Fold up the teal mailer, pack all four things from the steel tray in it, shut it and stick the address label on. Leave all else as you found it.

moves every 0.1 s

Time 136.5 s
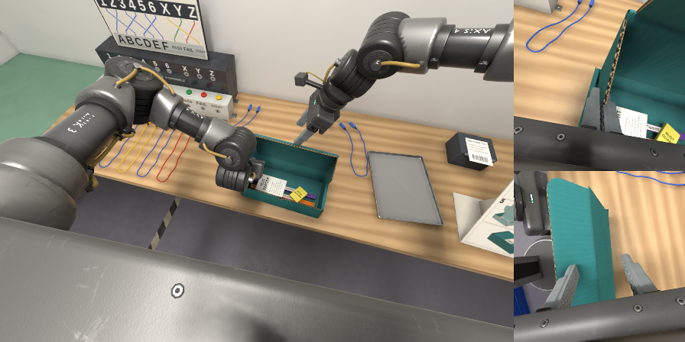C558 R529625358462592508521500598062e598538313 L495657359518569570597500475002e438575344

R498531481 L499506498508499500500
R500532486500499499496 L499507499509500500500e504525492
R501532491 L500507499510500500500e496533490
R502529495501500498491 L499507500510499500500e493532489
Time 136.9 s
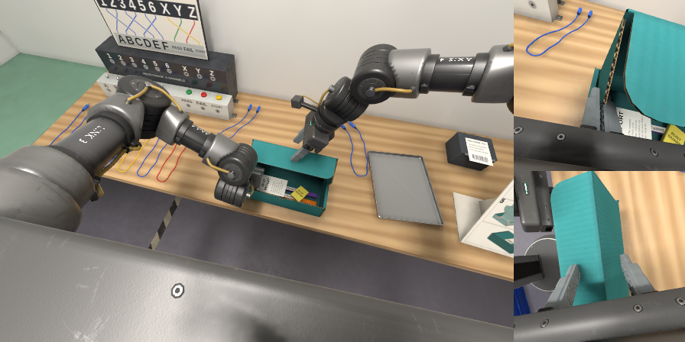C558 R527636352462592507520501598054e600546313 L495659357520559578597501475002e439583341

R502525500 Le494524492
R502519504501500499490
R503516506500499499500
R503513508500499499493
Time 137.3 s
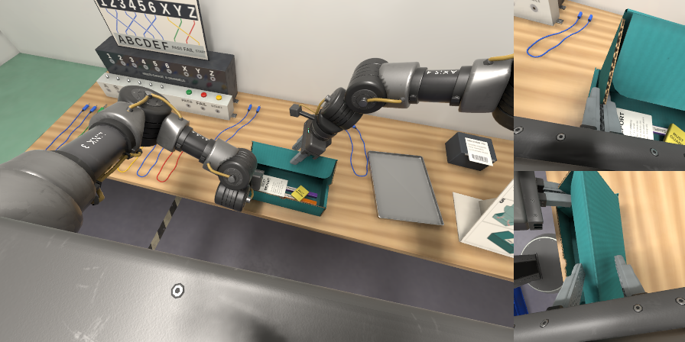C558 R528643353463593507520501598038e598550314 L495660357520557580597501475002e438588340

R502511508 L499501503502500501500
R501507507501500500495
R501505505 L500501500
R501505503
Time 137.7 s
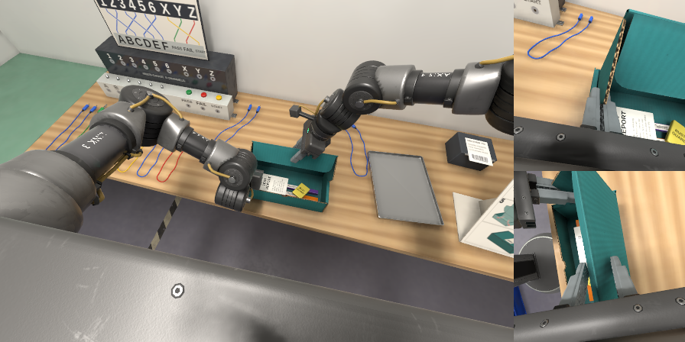C558 R528645355463593507520500598033e597552315 L494660358520556580597502475002e438587340

hold
hold
hold
R500501501 L500501500500500501520
R500500500 L501501499
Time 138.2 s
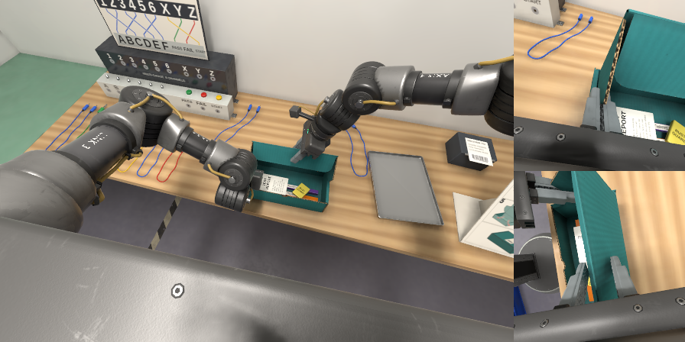C558 R528645355463593507520500598033e597552314 L494660358519556581597502475002e438588339

L500500493497500501500
L498497488494500501500
R500500500 L498495484492500501500e458552468
L497494485493500501500e459561455
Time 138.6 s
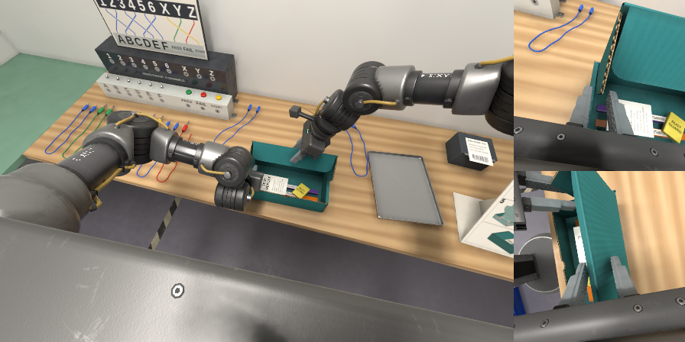C558 R528645354463593507520500598034e597552314 L494659353519562576597501475022e427601332

L497493486494500502500e468564443
L485493491495500502500e470549446
L463492500496498500500e453510474
L454491507499497496503e446465512
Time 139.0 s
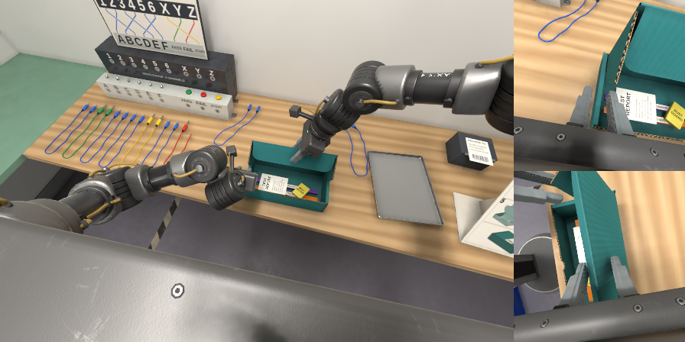C558 R528644355463593508520500598034e597552314 L486657350516569570597502476022e411620313

R499502499501500499500 L468492510500495493500e466439542
R499503498502500499500 L483497511500493492500e492430552
R500503498503500500500 L491499511499492491500e508428549
R501503498503500500500 L490501512499492492500e512432540
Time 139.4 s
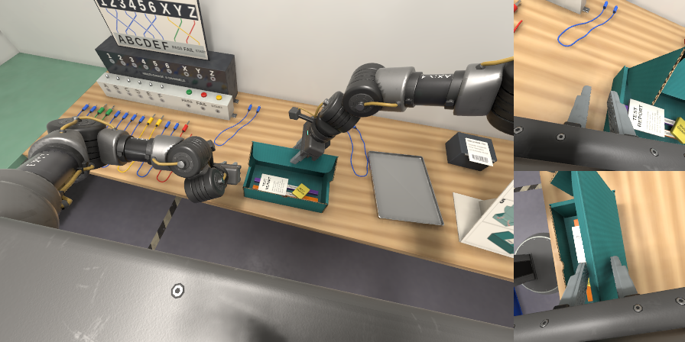C558 R528645354464593510520497598033e598552314 L477655354517567572598491485025e405593331

R501503497503500499500 L488501512499492492500e512439529
R500503497503500499500 L487501512500492492500e511449520
R499505495505500499500 L487500514500489489500e515455518
R499508492509500498500 L485500520499484483500e518457513
